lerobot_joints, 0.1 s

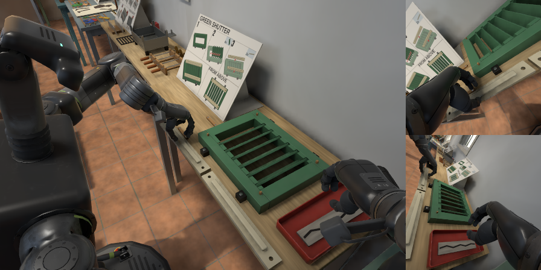R joints 93 66 -45 84 119 -79 -39, 557 -329 179, 17 30 -94, 47 81 34, 15, tips 15 31 124, 23 62 125, 6 62 125, -10 40 66, -21 39 59. L joints 105 44 -76 138 62 -102 90, 437 126 44, 0 0 -100, -100 -4 0, 27, tips 15 -26 124, 24 -68 125, 6 -68 126, -10 -40 66, -21 -39 59. Torso joints 124. Base. Camera 222 -463 592, 34 67 -66, 87 -49 -5
{"right_j1.pos": 92.6, "right_j2.pos": 65.9, "right_j3.pos": -44.8, "right_j4.pos": 83.9, "right_j5.pos": 118.6, "right_j6.pos": -79.0, "right_j7.pos": -39.0, "right_grip.pos": 16, "right_thumb_x.pos": 14.6, "right_thumb_y.pos": 31.5, "right_thumb_z.pos": 124.1, "right_index_x.pos": 23.3, "right_index_y.pos": 61.8, "right_index_z.pos": 124.9, "right_middle_x.pos": 6.2, "right_middle_y.pos": 61.9, "right_middle_z.pos": 125.0, "right_ring_x.pos": -9.8, "right_ring_y.pos": 40.4, "right_ring_z.pos": 65.7, "right_little_x.pos": -21.2, "right_little_y.pos": 38.8, "right_little_z.pos": 59.1, "left_j1.pos": 104.5, "left_j2.pos": 43.6, "left_j3.pos": -76.1, "left_j4.pos": 137.6, "left_j5.pos": 62.1, "left_j6.pos": -101.9, "left_j7.pos": 90.0, "left_grip.pos": 28, "left_thumb_x.pos": 15.1, "left_thumb_y.pos": -26.0, "left_thumb_z.pos": 123.8, "left_index_x.pos": 23.5, "left_index_y.pos": -67.6, "left_index_z.pos": 125.1, "left_middle_x.pos": 5.9, "left_middle_y.pos": -67.5, "left_middle_z.pos": 125.7, "left_ring_x.pos": -9.9, "left_ring_y.pos": -40.1, "left_ring_z.pos": 66.3, "left_little_x.pos": -20.9, "left_little_y.pos": -39.3, "left_little_z.pos": 59.4, "t1.pos": 124.2, "forward.pos": 0.0, "left.pos": 0.0, "turn_left.pos": 0.0}

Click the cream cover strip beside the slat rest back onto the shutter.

{"right_j1.pos": 92.5, "right_j2.pos": 66.0, "right_j3.pos": -44.8, "right_j4.pos": 84.0, "right_j5.pos": 118.6, "right_j6.pos": -79.0, "right_j7.pos": -39.0, "right_grip.pos": 16, "right_thumb_x.pos": 14.6, "right_thumb_y.pos": 31.3, "right_thumb_z.pos": 124.0, "right_index_x.pos": 23.3, "right_index_y.pos": 62.0, "right_index_z.pos": 124.8, "right_middle_x.pos": 6.2, "right_middle_y.pos": 62.0, "right_middle_z.pos": 125.0, "right_ring_x.pos": -9.9, "right_ring_y.pos": 40.1, "right_ring_z.pos": 65.3, "right_little_x.pos": -20.9, "right_little_y.pos": 38.8, "right_little_z.pos": 59.2, "left_j1.pos": 102.3, "left_j2.pos": 43.9, "left_j3.pos": -77.8, "left_j4.pos": 138.4, "left_j5.pos": 58.7, "left_j6.pos": -101.1, "left_j7.pos": 90.7, "left_grip.pos": 28, "left_thumb_x.pos": 15.2, "left_thumb_y.pos": -25.4, "left_thumb_z.pos": 124.3, "left_index_x.pos": 23.5, "left_index_y.pos": -66.8, "left_index_z.pos": 124.9, "left_middle_x.pos": 5.8, "left_middle_y.pos": -67.5, "left_middle_z.pos": 125.7, "left_ring_x.pos": -10.0, "left_ring_y.pos": -41.0, "left_ring_z.pos": 65.9, "left_little_x.pos": -21.4, "left_little_y.pos": -39.3, "left_little_z.pos": 59.3, "t1.pos": 124.3, "forward.pos": 0.0, "left.pos": 0.0, "turn_left.pos": 0.0}
